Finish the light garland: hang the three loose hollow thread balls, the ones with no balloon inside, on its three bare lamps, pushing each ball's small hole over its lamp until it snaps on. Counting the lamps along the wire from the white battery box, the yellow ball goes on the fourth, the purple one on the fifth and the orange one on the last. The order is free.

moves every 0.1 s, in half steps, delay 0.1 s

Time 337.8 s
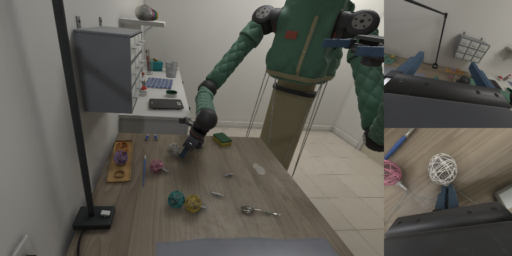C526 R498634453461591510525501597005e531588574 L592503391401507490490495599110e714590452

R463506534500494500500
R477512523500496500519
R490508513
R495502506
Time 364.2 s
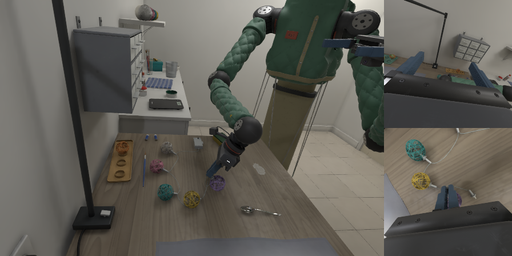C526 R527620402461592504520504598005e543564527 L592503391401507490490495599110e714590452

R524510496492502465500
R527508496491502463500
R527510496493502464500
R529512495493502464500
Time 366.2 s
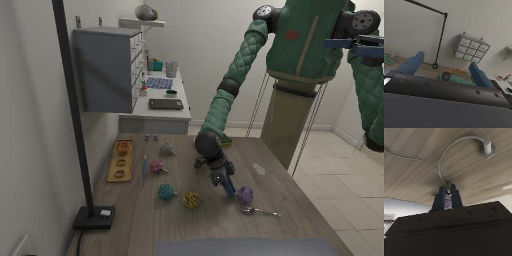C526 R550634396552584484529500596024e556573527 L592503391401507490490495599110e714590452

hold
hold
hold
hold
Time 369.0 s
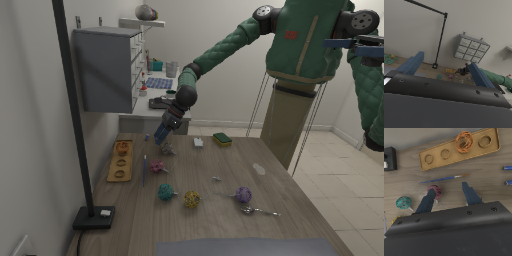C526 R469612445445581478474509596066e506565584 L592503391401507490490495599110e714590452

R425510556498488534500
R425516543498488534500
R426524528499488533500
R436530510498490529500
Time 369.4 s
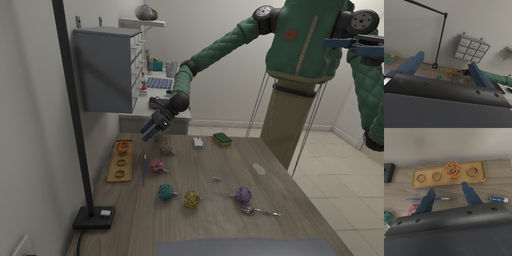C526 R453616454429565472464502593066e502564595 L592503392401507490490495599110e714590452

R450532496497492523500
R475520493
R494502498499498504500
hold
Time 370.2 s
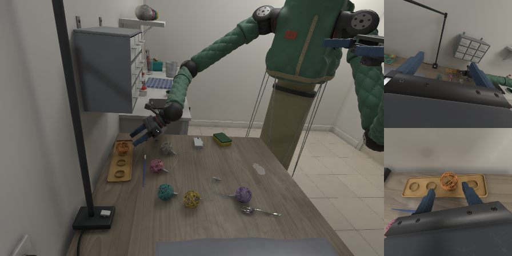C526 R444622453423557470462497592066e503565592 L592503392401507490490495599110e714590452

R463530489509506505500
R465526490
R465524493502500501500
R466520491
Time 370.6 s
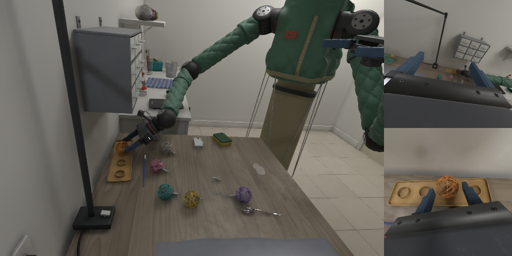C526 R435629450421556475464492593066e505565584 L591503391401507490490495599110e714590452

R480510497 L502496504
hold
hold
R502496501500500500486
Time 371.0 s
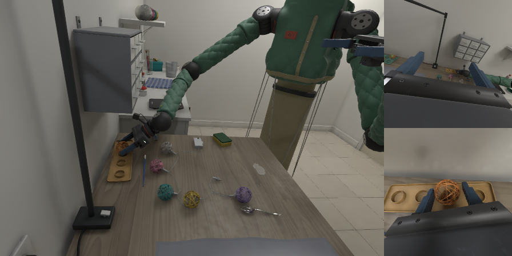C526 R433630449421556475464491593066e505565582 L591503392401507490490495599110e714590452

hold
hold
hold
hold
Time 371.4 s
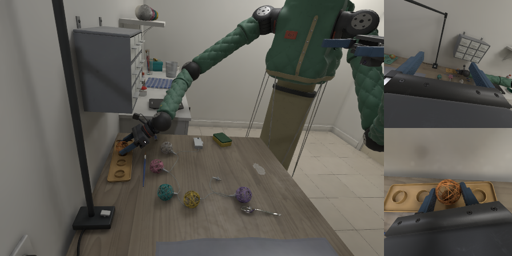C526 R433630449421556475464491593055e506565582 L591503391401507490490495599110e714590452

hold
R502496501
hold
R503494502
R508480503
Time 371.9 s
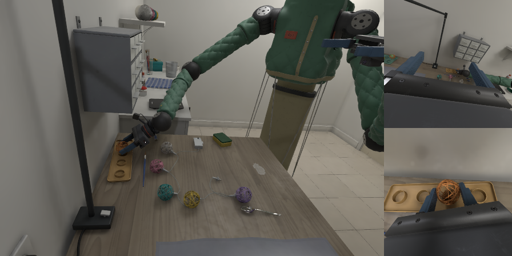C526 R433630449421556475464491593053e505565582 L591503391401507490490495599110e714590452

R513464506500500500497
R515456507500500500496
R514458508500500500509
R508474503
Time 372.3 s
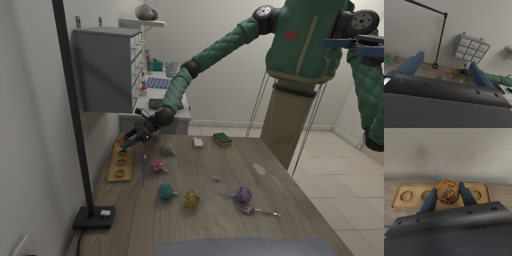C526 R436622450421556475464491593051e503563586 L591503392401507490490495599110e714590452

hold
R502498501
hold
hold
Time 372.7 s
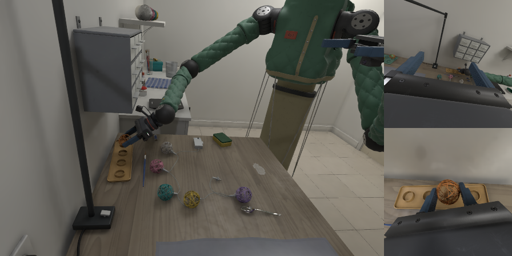C526 R436622450421556475464491593052e503563586 L591503391401507490490495599110e714590452

hold
R532482492500500497500
R563468481499498494500
R584460472499496492500
R589462471500494490500
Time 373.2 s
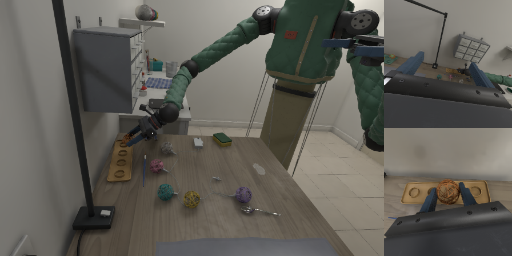C526 R445618447423558474463493593052e503563586 L591503392401507490490495599110e714590452

R597466467500494490500
R600474467500494490500
R603482467500492487500
R603490467500492484500
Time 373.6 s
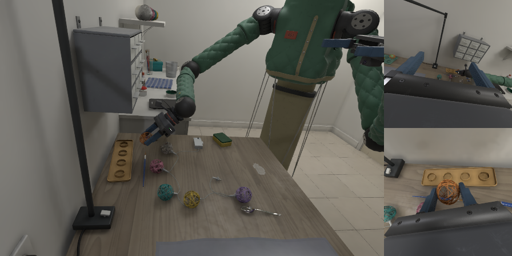C526 R466612440429564471458495591052e506565582 L592503391401507490490495599110e714590452

R603496467501492486500
R606498467501492486500
R603498467500492484500
R603500467500492484500
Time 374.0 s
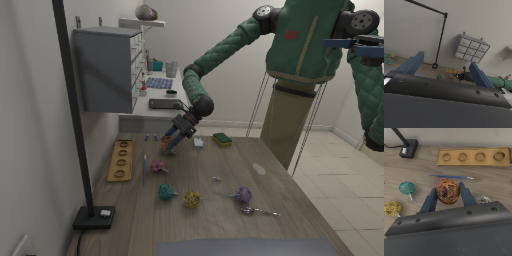C526 R489611432439572467452500588052e511569576 L592503391401507490490495599110e714590452

R606500467501492483500
R605500468501492483500
R603500467500490484500
R603500467500490484500
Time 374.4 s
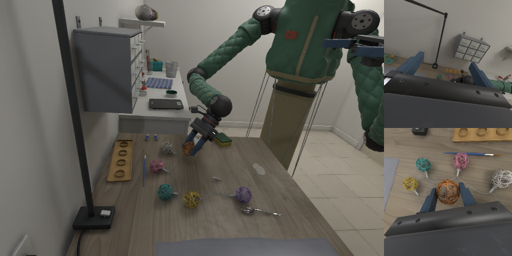C526 R511612424450579464447506585052e517572568 L592503391401507490490495599110e714590452

R605498468501492486500
R605498468501492486500
R606502467500490484500
R599508469500492484500
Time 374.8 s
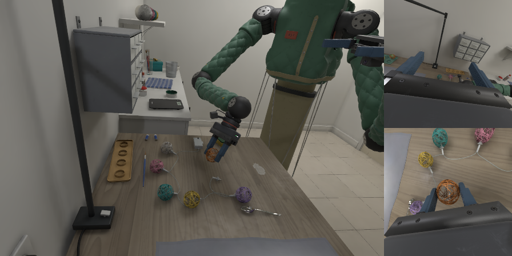C526 R535612417462584461443511581052e525575560 L592503391401507490490495599110e714590452

R584530475500492484500
R562552483500492484500e546526478
R539568490500492487500
R524568496500494490500
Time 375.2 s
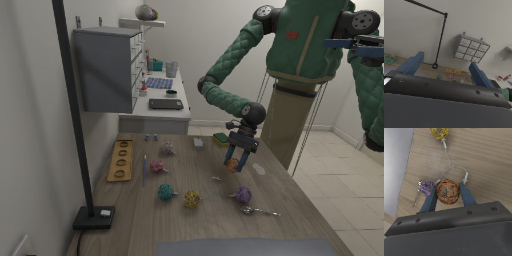C526 R551621411474588460440518578052e534580556 L592503391401507490490495599110e714590452

R510554500501496493500
R504532501
R502520501
R502516501498500499515
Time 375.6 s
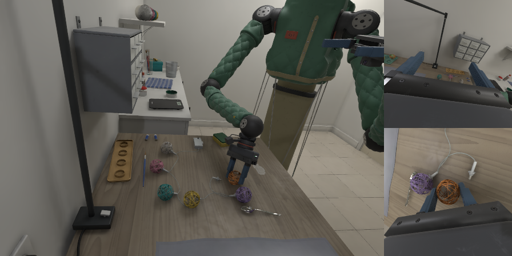C526 R553632410478589459439520576052e536582556 L592503391401507490490495599110e714590452

hold
hold
hold
hold
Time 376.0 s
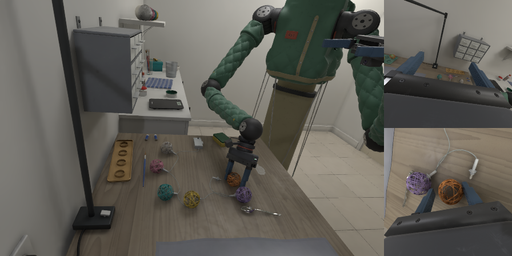C526 R553634410479589459439521576067e536583556 L592503391401507490490495599110e714590452

hold
R506470515
R510442529500500500494
R502432532504506498500
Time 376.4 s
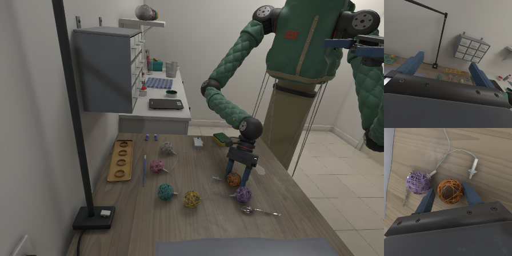C526 R554630412479589459439521576067e534582558 L592504391401507490490495599110e714590452

R488442528509514495484
R469464516515520491500
R454482510520526488491
R451490504522528489500
